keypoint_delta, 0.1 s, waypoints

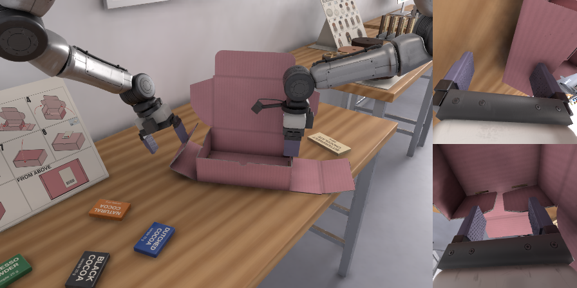R 197 462 806, 0 100 0, 19 0 98, 71. L -145 480 857, 42 90 -8, 89 -43 -17, 94. Base. Camera 1351, -1 49 87, 100 1 0

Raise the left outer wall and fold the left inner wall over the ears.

R501505501499500495501500504 L520498497506496499498501500 B500500500
